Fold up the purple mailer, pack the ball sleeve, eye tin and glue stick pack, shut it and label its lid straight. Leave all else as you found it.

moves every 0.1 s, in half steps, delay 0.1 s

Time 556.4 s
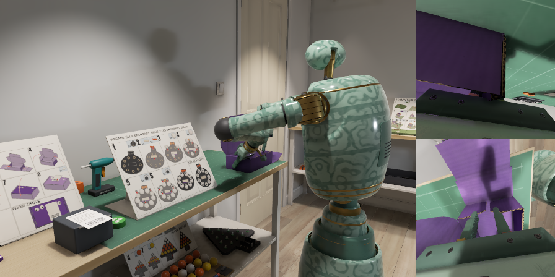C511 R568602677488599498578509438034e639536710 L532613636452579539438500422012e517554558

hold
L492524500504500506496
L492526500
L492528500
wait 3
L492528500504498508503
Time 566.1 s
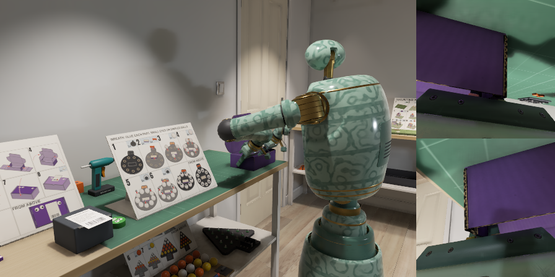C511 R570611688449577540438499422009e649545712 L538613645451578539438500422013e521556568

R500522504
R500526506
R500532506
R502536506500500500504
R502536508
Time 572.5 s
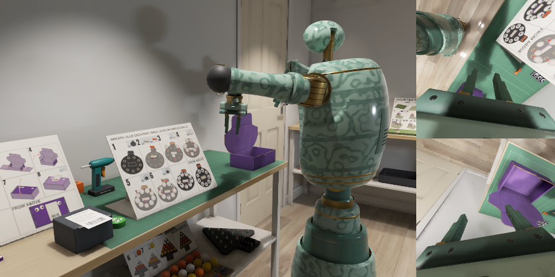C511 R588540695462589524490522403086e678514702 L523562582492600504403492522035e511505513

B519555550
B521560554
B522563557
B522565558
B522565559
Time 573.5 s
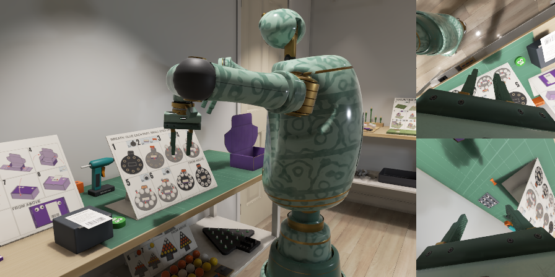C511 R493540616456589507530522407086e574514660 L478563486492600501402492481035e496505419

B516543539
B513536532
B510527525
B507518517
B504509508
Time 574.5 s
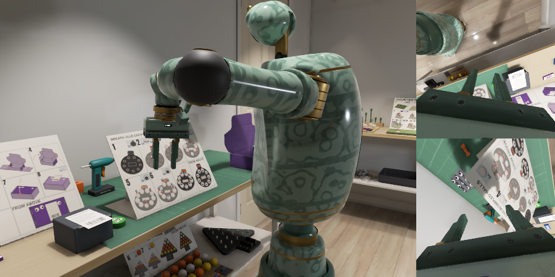C511 R468540580455589500543522412086e538514632 L472562450491600500406492467035e500505382

B515511515
B517512518
B519514521
B522516523
B524518525
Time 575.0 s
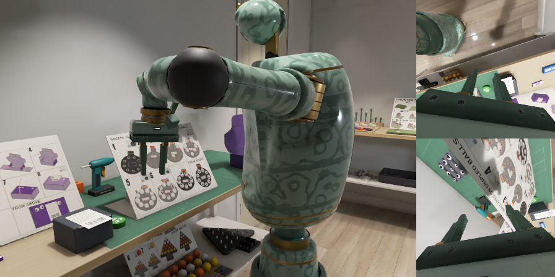C511 R453540566455589497549522416086e521514624 L466562437491600499408492461035e499505372

B525519527
B526520528
B528521529
B529521530
B529521530
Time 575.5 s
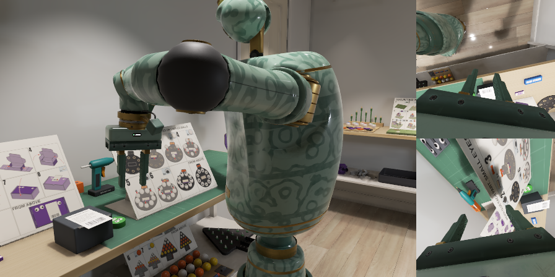C511 R432540542456589493557522421086e495514607 L459562415491600498413492452035e498505354

B529522530
B528522531
B528521530
B527520529
B526520527
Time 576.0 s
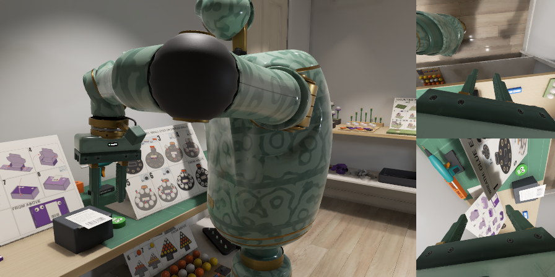C511 R412540514457589488566522428086e467514585 L454562390492600498419492442035e500505334

B525518526
B523517524
B521516522
B518514519
B516512517
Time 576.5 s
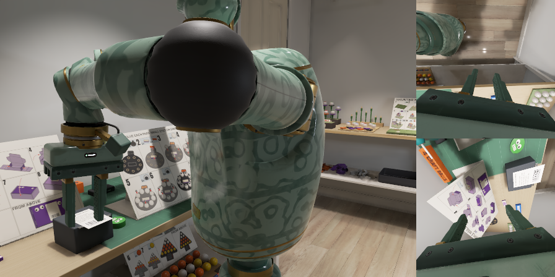C511 R399540489458589484572522435086e446514565 L451563370492600497425492435035e502505318

B514510514
B511507511
B507505508
B504504505
hold
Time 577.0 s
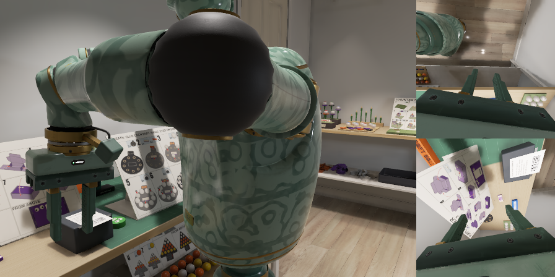C511 R393540478459589482575522438086e436514554 L451563361492600496427492432035e505505310

hold
hold
hold
hold
R498498504
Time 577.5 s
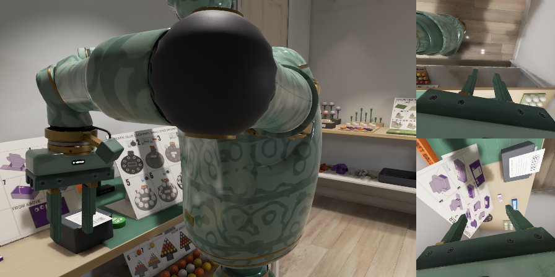C511 R393540477459589482575522438086e436514553 L451562360492600496428492432035e505505309

R485500530502500496500
R471502557502500494500
R458502583502500492500
R450502599504500490500
R447504605506500488500
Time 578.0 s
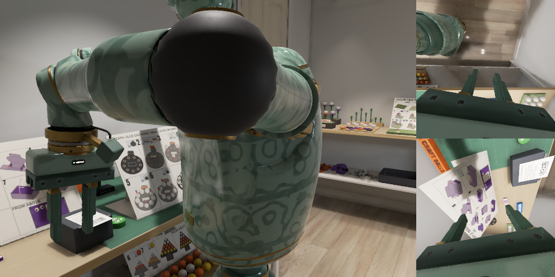C511 R386540491464592483576519438086e441514557 L451562360492600496428492432035e505505309

R445504605506500488500
R445502605506500490500
R447502605506500490500
R447504605506502488500
R445506605506502488500
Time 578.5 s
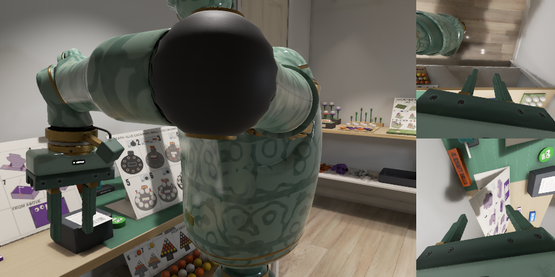C511 R371541519475596488579513440086e445514559 L451562360492600496428492432035e505505309

R446514601508500490500
R450526595508500490500
R464552569
R477578539504500498500
R490590518
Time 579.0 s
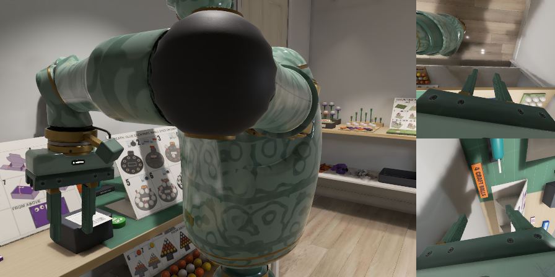C511 R359551543484598491580508440086e437516554 L451562360492600496428492432035e505505309

R496594504
R498594500
R498596498
R500596498e500512500
R500594496
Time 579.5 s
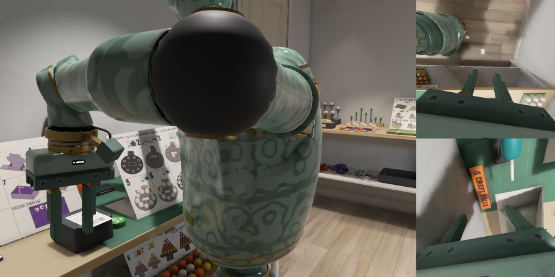C511 R358576544484598492580508440086e438521555 L451562360492600496428492432035e505505309

R498578498500502502500
R500562498
R500534498
hold
R502500498
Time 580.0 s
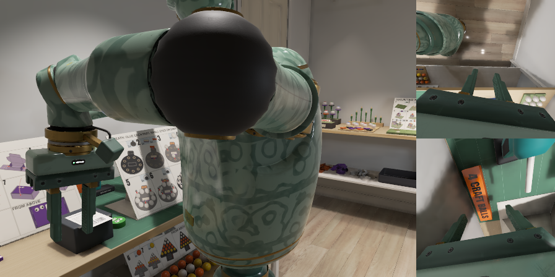C511 R357592544484598493579509440086e437525553 L451562360492600496428492432035e505505309

hold
hold
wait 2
R500498498
hold
hold
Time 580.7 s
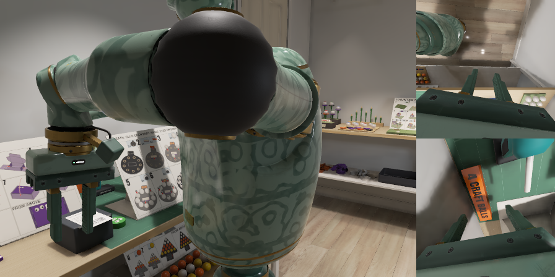C511 R357592543483598493579509440086e437525553 L451562360492600496428492432035e505505309

hold
R500518498
R498540496
R496556496
R494558496
R494554496
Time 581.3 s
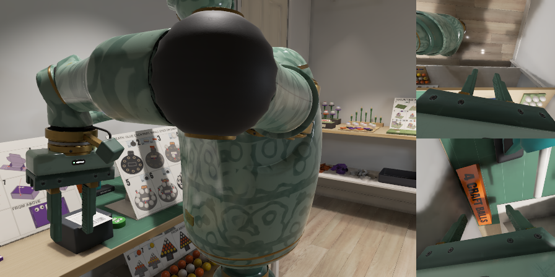C511 R357600542484598492579508440086e435527551 L451562360492600496428492432035e505505309

R494548496
R494538498
R496528498
R498514498
hold
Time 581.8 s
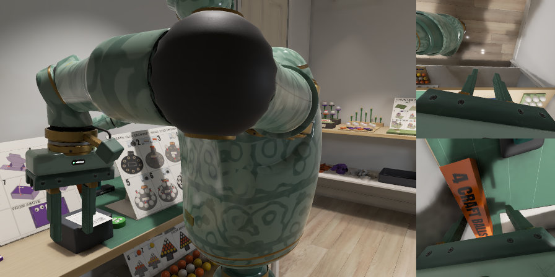C511 R355612541484598492579508440086e432533547 L451562360492600496428492432035e505505309

hold
R500498500500500500497
hold
R500500500500500500497
hold
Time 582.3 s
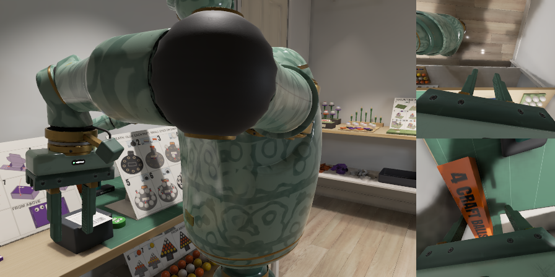C511 R355613541484598492579509440080e432534546 L451562360492600496428492432035e505505309

R502500500500500500497
hold
R502498502500500500497
hold
R500498500500500500497
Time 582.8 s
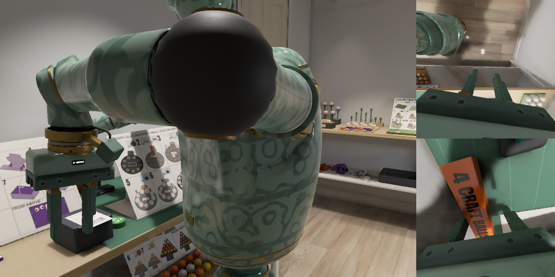C511 R355613541484598492579509440074e432534546 L451562360492600496428492432035e505505309

hold
R500500500500500500497
hold
R502498500500500500497
hold
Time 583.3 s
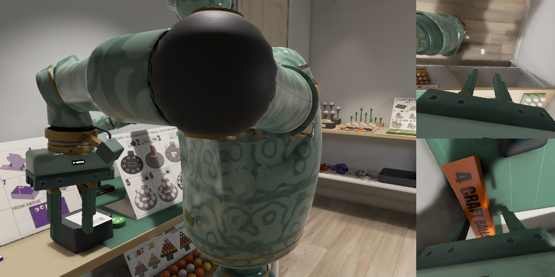C511 R355613541484598492579508440065e432534546 L451562360492600496428492432035e505505309

R500498500500500500497
hold
R500500500500500500497
hold
R502500500500500500497
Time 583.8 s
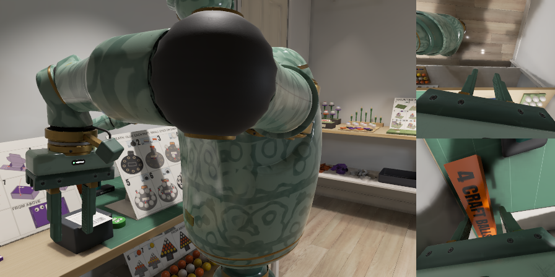C511 R355613541484598492579508440059e432534546 L451562360492600496428492432035e505505309

hold
R500498500500500500497
R500498500
R500498500500500500497
hold
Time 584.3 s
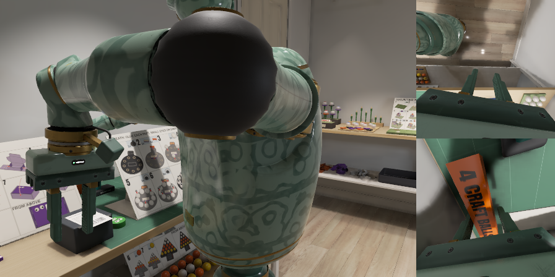C511 R354613541484598492579508440050e432534546 L451562360492600496428492432035e505505309

R502500500500500500497
hold
R502498500500500500497
R500498500
R500498500500500500497
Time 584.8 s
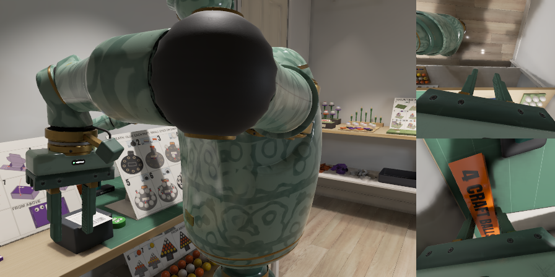C511 R355613541484598492579508440044e432534546 L451562360492600496428492432035e505505309

hold
R500500500500500502497
hold
hold
hold
R504484502
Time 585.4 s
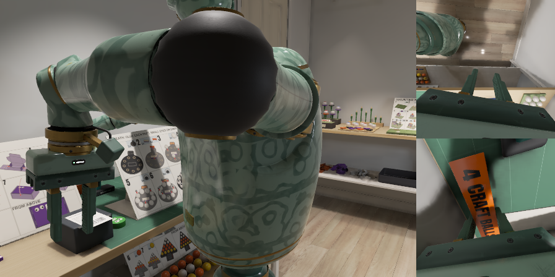C511 R355613541483598493579509440041e432534547 L451562360492600496428492432035e505505309

R506466502
R510442504
R514424504
R516408506
R516402506500498498500
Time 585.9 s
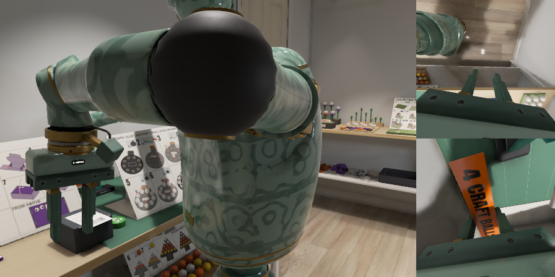C511 R356601542483598493579509440041e436528552 L451562360492600496428492432035e505505309

R514398506
R510394504
R506388502
R504384500
R502382500
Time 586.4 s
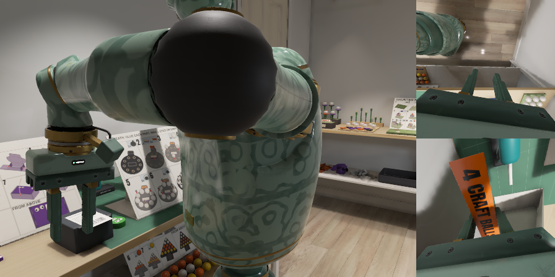C511 R360573544483598493580509440041e441520556 L451562360492600496428492432035e505505309

R500380498
R502382492e478476485
R508386482500498500500
R523406455500488504500
R538434425500476508500
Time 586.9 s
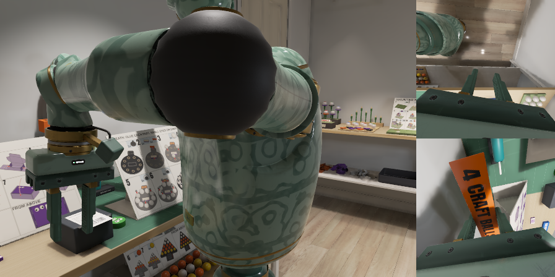C511 R361542542483598493580509441041e437514554 L451562360492600496428492432035e505505309

R548464407502468512500
R554488397502466512500
R557498393500466510500
R557500393500466510500
R557500393500466512500
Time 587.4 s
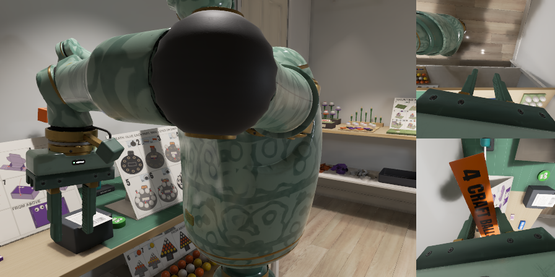C511 R373533518475596489591520464041e442513557 L451562360492600496428492432035e505505309

R559500391500466512500
R559498391500468510500
R557498391500466510500
R557498391500466512500
R559496391500466512500
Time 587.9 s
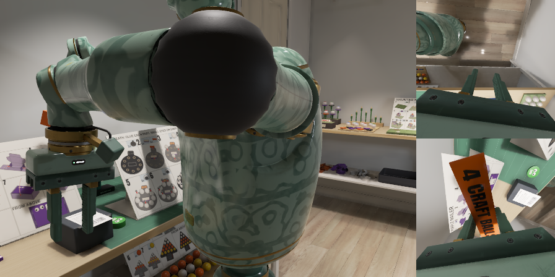C511 R388533489468593482595531493041e439514555 L451562360492600496428492432035e505505309

R559496391500466512500e451492457
R557496391500466512500
R559496391500466512500
R559496395500468512500
R550496409500472510500
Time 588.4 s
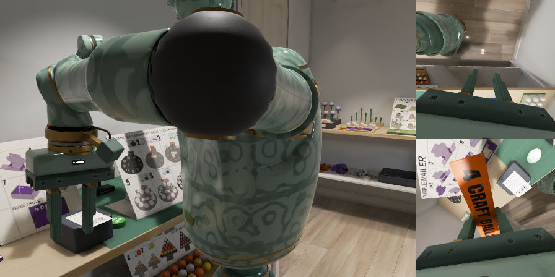C511 R403533460464589473588542522041e425512542 L451562360492600496428492432035e505505309

R540498429500478506500
R523498461500488504500
hold
R502498500498498500500
hold
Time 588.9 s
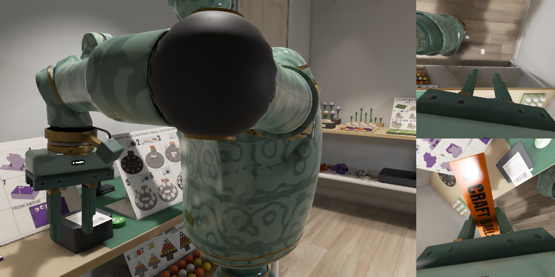C511 R412532445463587468581547535041e417510529 L451562360492600496428492432035e505505309

hold
hold
B497498497
B492494492
B486490486
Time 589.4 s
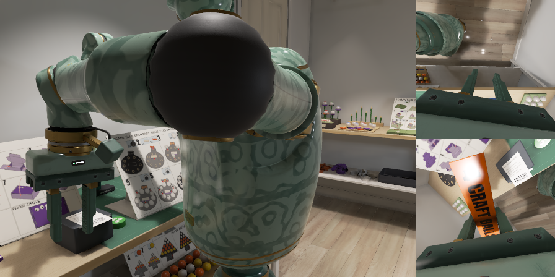C511 R412532447464587467581547535041e417510530 L451563361492600497427492432035e505505310

B480487481
B475484476
B470480471
B466477466
B462475462
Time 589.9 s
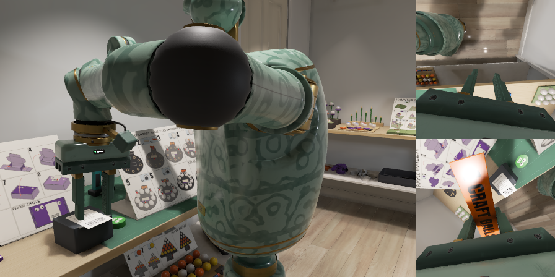C511 R422532470461587471584547528041e432510550 L453563381492600497421492439035e502505324

B459473459
B456471458
B454471456
B453470455
B454470455
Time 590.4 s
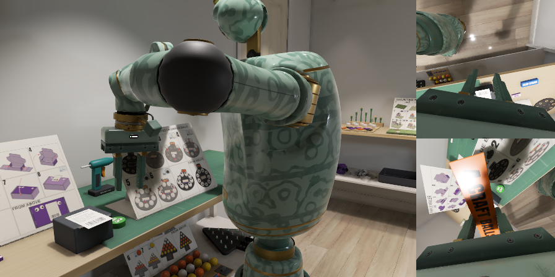C511 R444532509457587477587547514041e466510585 L460562416492600498413492452035e500505351

B455471456
R500500498 B456472457
B458473460
B462475463
B466477466
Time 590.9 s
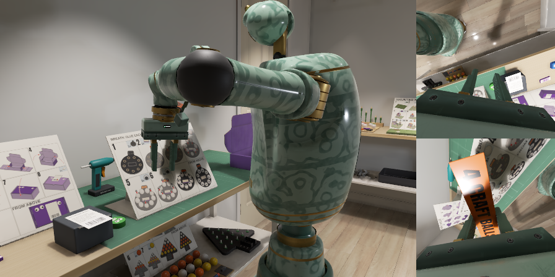C511 R472532544453587484588547500041e507510616 L474562450491600500406492467035e502505379

B470480471
B475483476
B480486480
B486490486
B492495492
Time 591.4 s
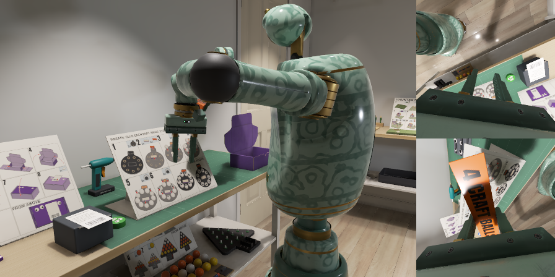C511 R491532562452587489588547491041e535510632 L484562469491600501403492476035e505505397

B497498497
B499496497
B498491493
B496486489
B494480485
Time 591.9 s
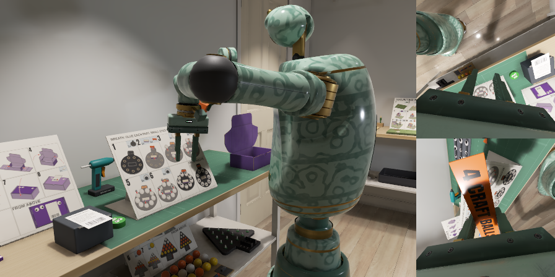C511 R494532567452587490588547490041e541510637 L485563474491600501403492478035e506505402

B493475481
B491471477
B490467473
B489462470
B487459467
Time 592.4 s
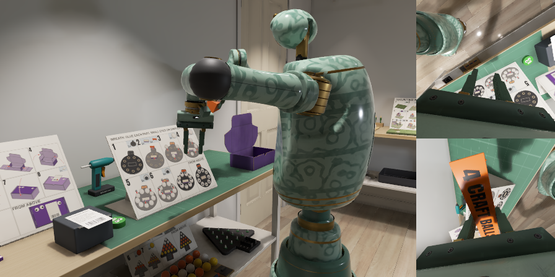C511 R507532590451587494586547482041e558510653 L489562498492600502401492486035e504505423

B486456465
B485453463
B484452462
B484451461
B484450460
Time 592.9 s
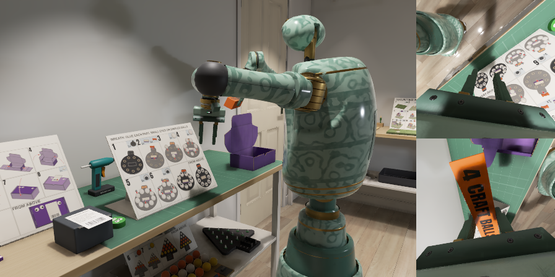C511 R531532625451587501583547470041e589510679 L501562536492600503400492500035e505505458

B484449460
B484450461
B484452461
B485453463
B486455465
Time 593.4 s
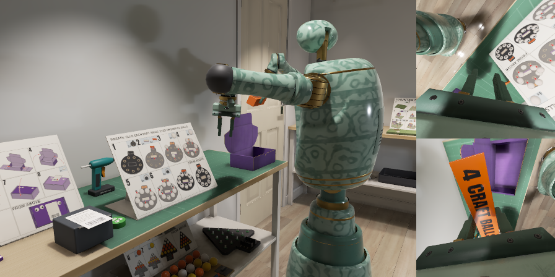C511 R562532657452587508578547458041e628510703 L519562574492600504401492515035e511505497

B487458467
B488462469
B489465472
B491469476
B492474480
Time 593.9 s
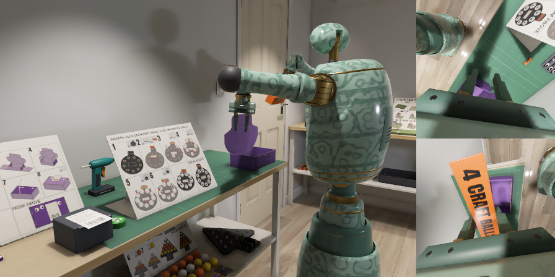C511 R589532680453587514572547450041e661510718 L537562602493600505404492526035e521505527

B493479483
B495484487
B497490492
B499495496
hold
